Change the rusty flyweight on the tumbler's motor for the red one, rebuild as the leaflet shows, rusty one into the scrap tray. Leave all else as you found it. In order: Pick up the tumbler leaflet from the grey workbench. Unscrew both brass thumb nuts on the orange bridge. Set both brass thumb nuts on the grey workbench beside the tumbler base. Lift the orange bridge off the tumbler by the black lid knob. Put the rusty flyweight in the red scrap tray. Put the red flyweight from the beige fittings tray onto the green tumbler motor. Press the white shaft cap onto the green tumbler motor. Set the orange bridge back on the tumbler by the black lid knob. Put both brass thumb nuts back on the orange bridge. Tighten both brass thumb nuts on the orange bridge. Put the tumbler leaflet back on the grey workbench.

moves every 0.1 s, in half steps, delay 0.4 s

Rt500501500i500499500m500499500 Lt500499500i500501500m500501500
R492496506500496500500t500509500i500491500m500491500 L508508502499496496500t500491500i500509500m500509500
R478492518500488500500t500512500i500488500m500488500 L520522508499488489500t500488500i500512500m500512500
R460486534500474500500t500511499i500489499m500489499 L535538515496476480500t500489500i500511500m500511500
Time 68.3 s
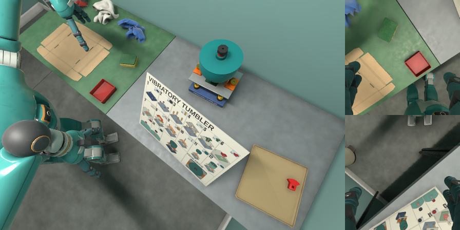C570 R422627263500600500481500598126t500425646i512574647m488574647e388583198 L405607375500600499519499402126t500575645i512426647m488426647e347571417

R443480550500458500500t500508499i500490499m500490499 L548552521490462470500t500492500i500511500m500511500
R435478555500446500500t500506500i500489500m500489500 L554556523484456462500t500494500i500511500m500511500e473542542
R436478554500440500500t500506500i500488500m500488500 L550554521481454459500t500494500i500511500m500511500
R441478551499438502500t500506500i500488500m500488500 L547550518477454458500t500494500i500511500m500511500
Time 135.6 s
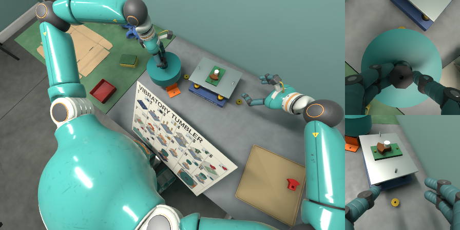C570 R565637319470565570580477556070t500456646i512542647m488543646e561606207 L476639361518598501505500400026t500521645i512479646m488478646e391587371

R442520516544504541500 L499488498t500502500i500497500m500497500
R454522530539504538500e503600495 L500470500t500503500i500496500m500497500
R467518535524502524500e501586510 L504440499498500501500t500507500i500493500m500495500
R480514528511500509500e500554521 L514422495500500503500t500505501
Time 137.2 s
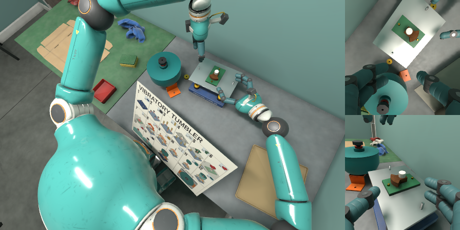C570 R545643328458526587587486547070t500456646i512543647m488543646e562628203 L517619350505600500504500400044t500531646i512470647m488470647e438576356

L514550498
L504536499500500500500
L500518500
L498506501
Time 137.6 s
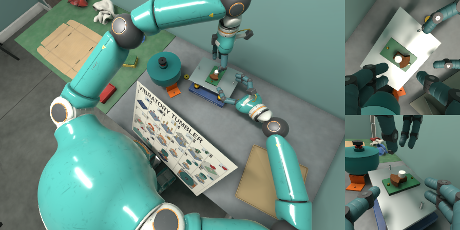C570 R545643328458526587587486547070t500456646i512543647m488543646e562628203 L534631345500600499503499400044t500531646i512470647m488470647e459584343

hold
hold
R490502519 L500514500
R481506538e500518537 L497528500
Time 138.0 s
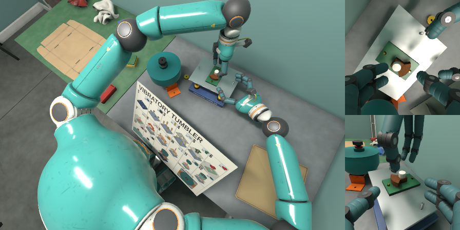C570 R545643328458526587587486547070t500456646i512543647m488543646e562628203 L535638345500600500503500400044t500531646i512470647m488470647e461588344

R472508556 L497536503
R470510563500502503500 L498536501
R472514559 L500532500
R476524548 L498528501
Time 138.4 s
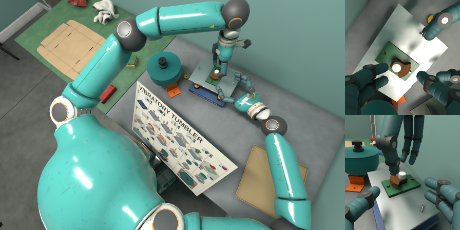C570 R543643331458526587587486547070t500456646i512543647m488543646e562628205 L535640345500600500503500400044t500531646i512470647m488470647e460588345

R484528530 L498524501
R492530515 L500520500
R498534504496500498500 L502512499
R500530500
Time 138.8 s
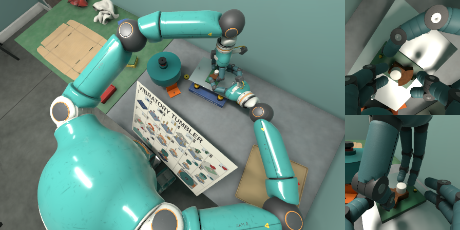C570 R537646343458526587588487546070t500456646i512543647m488543646e562631217 L534647345500600500503500400044t500531646i512470647m488470647e459591347

R500526500 L500502500
hold
hold
hold
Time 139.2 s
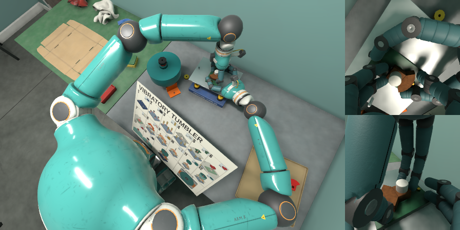C570 R536651347458526587588487546070t500456646i512543647m488543646e561635221 L534650345500600500503500400044t500531646i512470647m488470647e459593348

Rm500499501 L501500502
R502526499495500497500
L503500503
hold
hold
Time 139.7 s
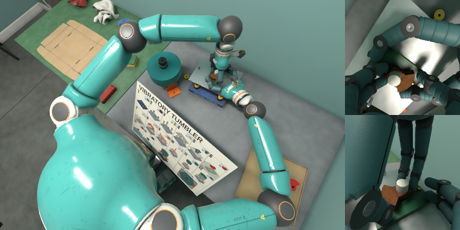C570 R536651347458526587588487546070t500456645i512543647m488543646e560635221 L534650345500600500503500400044t500531646i512470647m488470647e459593348

L503502503
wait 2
R500532500 Lt500495500i500506500m500505500
R500538500m500499500
R500542500495498497500 Lt500495500i500506500m500505500
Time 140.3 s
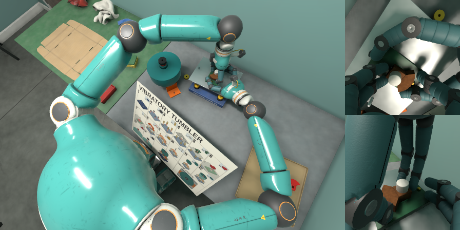C570 R536651347459527587588487546070t500456645i512543646m488543647e561634221 L534650345500600500503500400044t500531646i512470647m488470647e459593348

R500544500 L503502503t500495500i500506500m500505500
Lt500499500i500501500m500506500
R503546500 Lt500492498i500507498m500506499
Rm500498500 L503498503t500474489i500521492m500518493
L503494503t500466483i500528489m500525490
Rt500499501m500498501 L504488505t500466482i500529488m500525489
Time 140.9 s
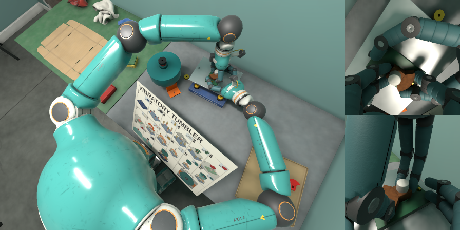C570 R535651347458526587588487546070t500456645i512543647m488544646e560635222 L534650345500600500503500400035t500526646i512475647m488475647e459593348

L504484505t500463480i500533486m500527488
L504478505t500460476i500536483m500530486
L504472505502500499500t500459474i500537481m500532484
R500546500 L504478505t500459475
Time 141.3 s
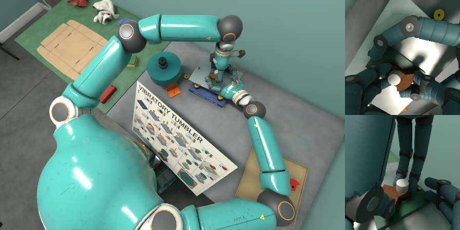C570 R536651347458526587588487546070t500456645i512543647m488543646e560635222 L534650345500600500503500400030t500524645i512476647m488478646e459593348

L504474505i500538481
L504474505
R500544500 L503478503
R500534500t500499500 L503488503
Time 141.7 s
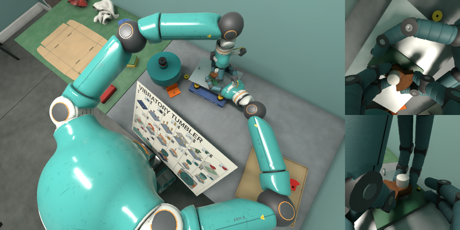C570 R536651347458526587588487546070t500456646i512543647m488543647e560635222 L534647345500600500503500400028t500523644i512476647m488479646e460592348

R500524500496500498500m500498500 L503486503
R500508500499500498500 L503482503
R500492500502498499500 L501484502
R500476500 L500486500
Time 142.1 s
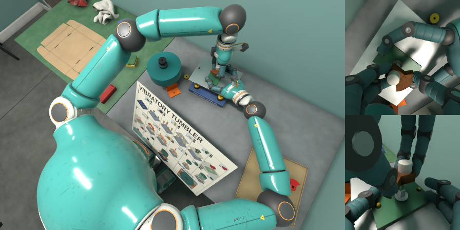C570 R536651347458526587588487546070t500456646i512543647m488543647e560635222 L534642345501600500503500400028t500522644i512476647m488479646e460590346

R500466500m500499500e504472499 L500486500
R499476498t500501500m500501500
hold
R500500500
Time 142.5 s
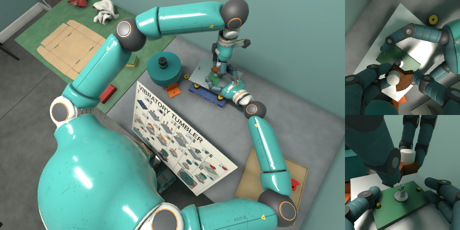C570 R536651347458526587588487546070t500455646i512543647m488542647e561635221 L534638345500600500503500400028t500522644i512476647m488479646e460589345

hold
hold
hold
L499500498
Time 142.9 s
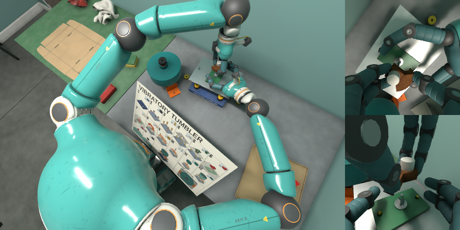C570 R536646346458526587588487546070t500456646i512543647m488542647e561631221 L534636345500600500503500400028t500522644i512476647m488479646e460588344

L497502497
hold
L500500500
hold
hold
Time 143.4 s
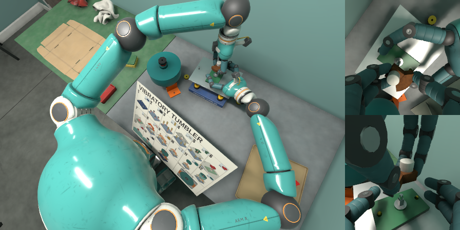C570 R536646347458526587588487546070t500456646i512543647m488542647e561631221 L534637345500600500503500400028t500522644i512476647m488479646e460588345

R507498486 L497480503
R515496468498500501500 L491460508
R529490442497502503500 L474452528e478472509
R538486422490504506500 L456460547e460474527
R537484415472510517500 L454470551t500460476e458480531
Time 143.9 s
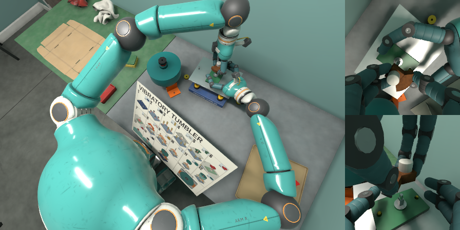C570 R536646347458526587588487546070t500456646i512543647m488542647e561631221 L534637345500600500503500400028t500522644i512476647m488479646e460588345

R531484417454516527500 L462478539
R525484425445522532500 L480488520
R518488436444524530500
R515488444443528529500 L500500500
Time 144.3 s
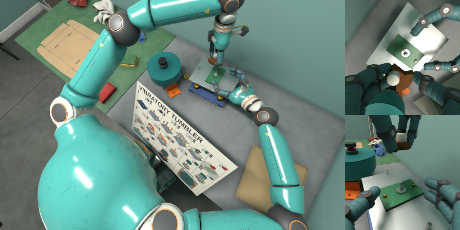C570 R541644335459528587589490545070t500456646i512543647m488542647e562628210 L529628351500600500503500400028t500522644i512476647m488479646e455583347

R512488450444532528500
R507490454447536525500
R507490457448540522500
R506490458448542519500
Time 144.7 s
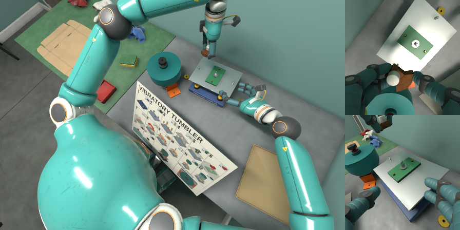C570 R547641319463550578593524529070t500456646i512543646m488542647e561611199 L524625356500600500503500400028t500523644i512476647m488479646e451581350

R505490461451546517500
R504490459452548515500e491462511
R504492459452550513500 L500500500
R504492459454552508500
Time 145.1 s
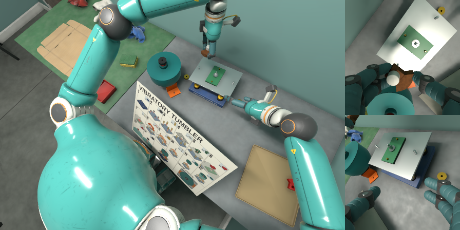C570 R549639308470571563588546490070t500456646i512543647m488542647e559600197 L524625356500600500503500400028t500523644i512476647m488479646e451581350

R503492458457552506500
R503490455459554502500
R504490454460556497500
R505490448462556496500
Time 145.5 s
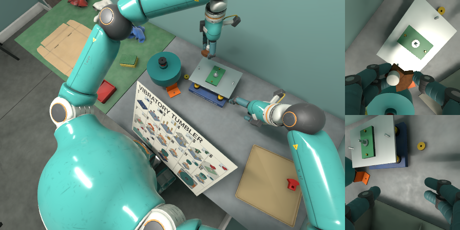C570 R550638298479588543571544445070t500456646i512543647m488542647e557592199 L524625356500600500503500400028t500523644i512476647m488479646e451581350

R508490442465556493500e488474505
R509490447471546491500
R507492454479534492500
R503496473489518496500 Lt500460477i500539480
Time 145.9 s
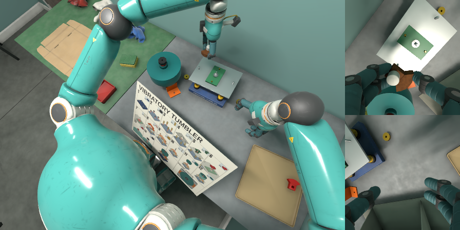C570 R551636288491597521540523411070t500456646i512543647m488542647e556587202 L524625356500600500503500400028t500523644i512476647m488479646e451581350

hold
R500500500
hold
B500500501
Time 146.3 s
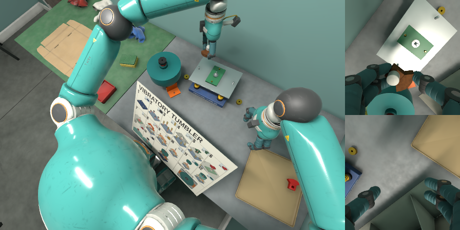C570 R553634276500600501508501400070t500456646i512543647m488542647e554583201 L524625356500600500503500400028t500523644i512476647m488479646e451582350

B497503508
B491508522
B485514537
B479519551
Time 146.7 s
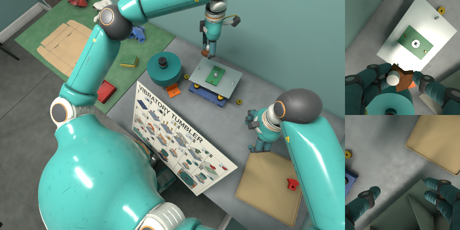C570 R553634275500600500506500400070t500456646i512543647m488542647e554583201 L524625356500600500503500400028t500523644i512476647m488479646e451582350

B475522561
B473524568
B471525571
B471525571
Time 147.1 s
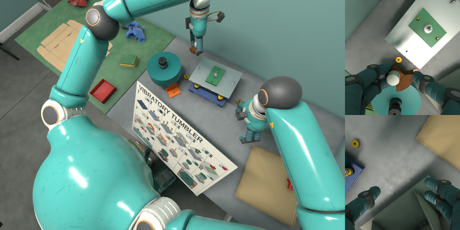C570 R544634285500600500514500401070t500456646i512543646m488542647e551583209 L508625363500600500511500401028t500523644i512476647m488479646e439582352

B473523567
B477520558
B481517547
B487512534
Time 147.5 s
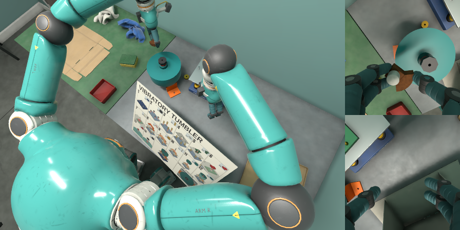C570 R516634307500600499534500406070t500456646i512543647m488542647e539583233 L465626377500600500531500405028t500523644i512476647m488479646e401582351

B493507518
hold
hold
hold
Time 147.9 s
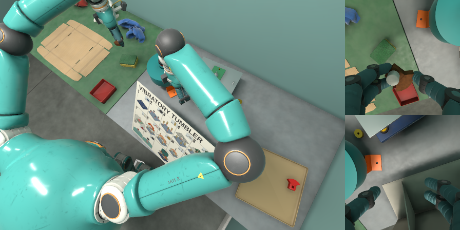C570 R490634320500600499549499413070t500456646i512543647m488542647e524583253 L429625381500600500546500411028t500523644i512476647m488479646e368582345

hold
hold
hold
hold
